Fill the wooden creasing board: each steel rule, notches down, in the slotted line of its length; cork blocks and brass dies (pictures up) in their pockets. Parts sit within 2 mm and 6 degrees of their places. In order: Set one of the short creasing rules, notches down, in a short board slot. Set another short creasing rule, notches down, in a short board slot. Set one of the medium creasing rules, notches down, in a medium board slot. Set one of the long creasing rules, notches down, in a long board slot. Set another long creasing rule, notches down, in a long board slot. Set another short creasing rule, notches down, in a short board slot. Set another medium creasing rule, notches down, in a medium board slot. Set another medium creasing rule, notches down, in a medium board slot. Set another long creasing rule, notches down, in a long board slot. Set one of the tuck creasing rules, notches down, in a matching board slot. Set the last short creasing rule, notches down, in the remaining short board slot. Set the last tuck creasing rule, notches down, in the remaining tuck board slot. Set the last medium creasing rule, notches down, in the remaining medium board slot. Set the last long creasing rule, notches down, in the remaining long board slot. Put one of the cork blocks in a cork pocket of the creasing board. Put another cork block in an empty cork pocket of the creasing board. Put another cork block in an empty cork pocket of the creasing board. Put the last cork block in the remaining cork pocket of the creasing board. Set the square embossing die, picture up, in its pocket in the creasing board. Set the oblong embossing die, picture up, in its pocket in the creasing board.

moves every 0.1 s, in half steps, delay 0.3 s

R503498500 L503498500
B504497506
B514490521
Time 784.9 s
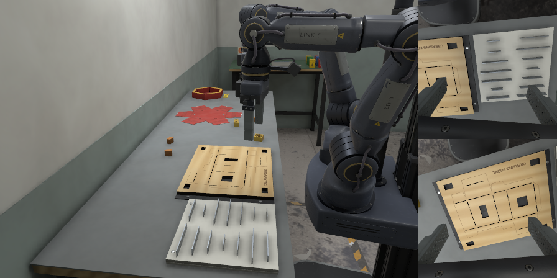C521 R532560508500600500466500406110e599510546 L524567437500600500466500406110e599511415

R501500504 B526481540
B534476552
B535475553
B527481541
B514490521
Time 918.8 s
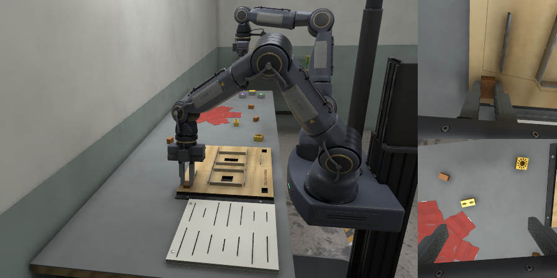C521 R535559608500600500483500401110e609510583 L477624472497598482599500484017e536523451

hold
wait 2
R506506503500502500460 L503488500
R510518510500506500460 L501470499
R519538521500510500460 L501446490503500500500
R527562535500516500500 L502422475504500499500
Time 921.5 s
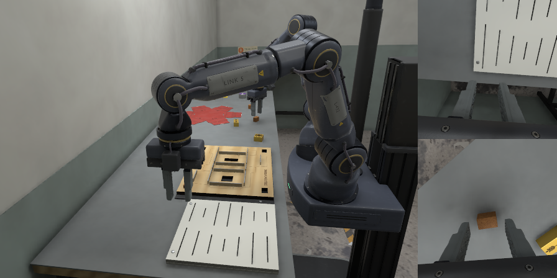C521 R557620640500600500434500425048e593514589 L479591399500600499599500483030e552520424

hold
hold
L501498501
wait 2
L503500500
R500502500
R500512500500492500500
R500522503500486500500
R501526501500488500500
R500522500
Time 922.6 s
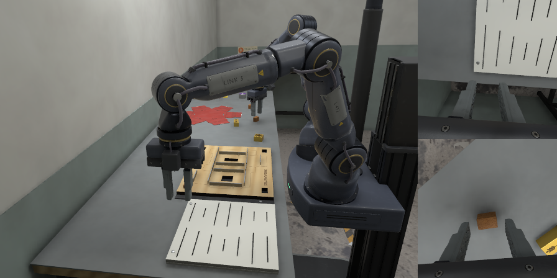C521 R557621640500600500435500424048e592514590 L479591400500600499599500483030e552520424

R501512499
hold
hold
R503498500500500500460
R501498501500500500460
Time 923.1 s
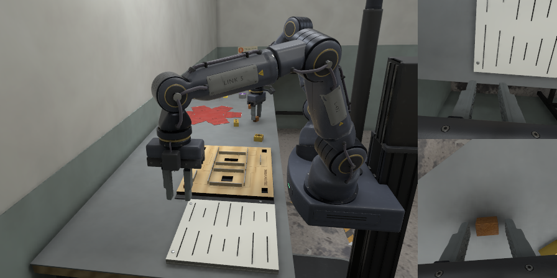C521 R557626640500600500439500421048e589515591 L479591400500600499599500483030e552520424

R500498500500500500460
R501500499500500500461
hold
hold
R503498500
R503484500
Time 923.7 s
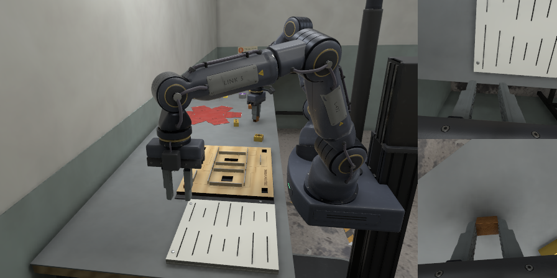C521 R556626640500600500439500421029e589515591 L479591400500600499599500483030e552520424

R500466497
R498446476501496501500
R499438452500490500500
R497450422500486500500
R496470401499486501500
R495488390500486500500
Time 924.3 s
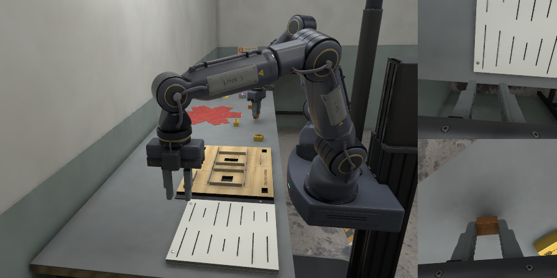C521 R556618637500600501441500419029e598512587 L479590400500600499599499483030e552520424

R495496390499486499500
R494498388499486499500
R495500390497486500500
R495500390499486501500
R494500388499486501500
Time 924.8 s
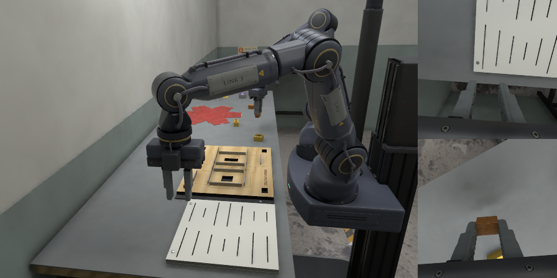C521 R555612611500600501451501413029e615511583 L479591399500600499599499483030e552520424

R495498390500486500500
R496498393497486500500
R495500390497484500500
R495500387497484500500
R494500386499486499500
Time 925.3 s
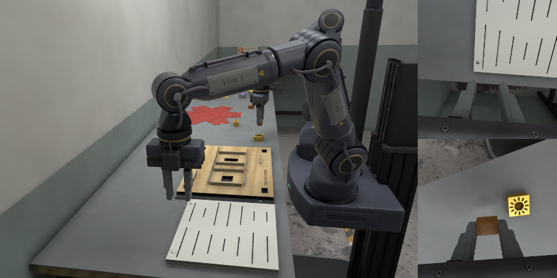C521 R553612583500600501463501407029e618511584 L479591399500600499599499483030e552520424

R494500388497486500500
R494502391499486501500
R496508393499486501500
R494520408497488500500
R495532431497490500500
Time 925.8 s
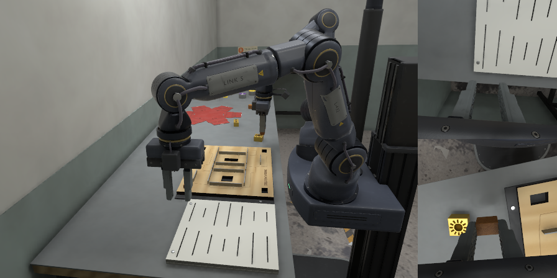C521 R551613552500600501477501403029e608510583 L479591399500600499599500483030e552520424

R497534460
R501528484
R501514499
hold
hold
